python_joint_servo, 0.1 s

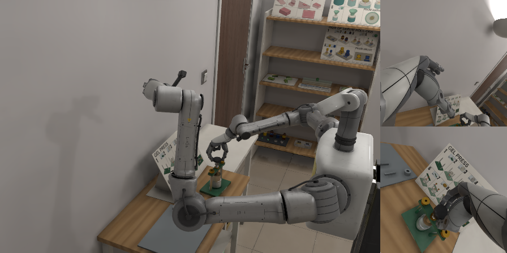R joints 32 77 -48 102 66 -40 18, 638 -463 189, -2 0 -100, 95 32 -2, 40, tips 14 23 134, 26 79 135, 7 78 135, -11 45 62. L joints 71 35 3 105 74 -87 73, 652 108 767, -4 -89 -45, -98 13 -15, 104, tips 9 10 133, 25 -112 135, 7 -113 135, -11 -113 131. Torso joints 856. Base. Camera 101 1242 1252, 34 -83 -44, -92 -39 3
right.servo_j([0.562, 1.336, -0.843, 1.774, 1.154, -0.700, 0.318])
right.gripper.move(0.040)
right.move_thumb(0.014, 0.023, 0.134)
right.move_index(0.026, 0.079, 0.135)
right.move_middle(0.007, 0.078, 0.135)
right.move_ring(-0.011, 0.045, 0.062)
left.servo_j([1.240, 0.616, 0.051, 1.832, 1.300, -1.524, 1.280])
left.gripper.move(0.104)
left.move_thumb(0.009, 0.010, 0.133)
left.move_index(0.025, -0.112, 0.135)
left.move_middle(0.007, -0.113, 0.135)
left.move_ring(-0.011, -0.113, 0.131)
torso.move(0.856)
base.move(0.000, 0.000, 0.000)

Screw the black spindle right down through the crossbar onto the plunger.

right.servo_j([0.471, 1.256, -0.761, 1.851, 0.714, -0.930, 0.952])
right.gripper.move(0.025)
right.move_thumb(0.014, 0.028, 0.134)
right.move_index(0.025, 0.076, 0.135)
right.move_middle(0.007, 0.076, 0.134)
right.move_ring(-0.011, 0.046, 0.064)
left.servo_j([1.239, 0.617, 0.052, 1.833, 1.300, -1.524, 1.280])
